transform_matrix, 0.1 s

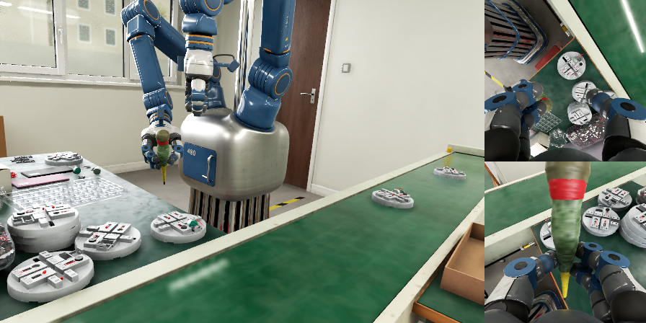R 441 173 142, 37 71 -61, 84 -53 -11, 13, tips 0 -18 115, 15 20 117, -15 16 117. L 446 309 298, -1 0 -100, 61 80 -1, 54, tips 0 39 116, 15 -38 117, -16 -38 117. Camera 929 907 360, -71 -66 -24, -69 72 8
right matrix: 0.398 0.842 0.365 0.441 0.472 -0.529 0.705 0.173 0.787 -0.108 -0.608 0.142; gripper: 0.013; thumb: 0.000 -0.018 0.115; index: 0.015 0.020 0.117; middle: -0.015 0.016 0.117
left matrix: -0.796 0.605 -0.005 0.446 0.605 0.796 -0.004 0.309 0.002 -0.006 -1.000 0.298; gripper: 0.054; thumb: 0.000 0.039 0.116; index: 0.015 -0.038 0.117; middle: -0.016 -0.038 0.117

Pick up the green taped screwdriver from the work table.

right matrix: 0.282 0.892 0.352 0.438 0.424 -0.446 0.789 0.181 0.861 -0.073 -0.504 0.150; gripper: 0.000; thumb: 0.000 0.003 0.100; index: 0.015 0.000 0.105; middle: -0.015 0.000 0.106
left matrix: -0.796 0.605 -0.005 0.445 0.605 0.796 -0.004 0.309 0.002 -0.006 -1.000 0.299; thumb: 0.000 0.040 0.116; middle: -0.016 -0.037 0.117
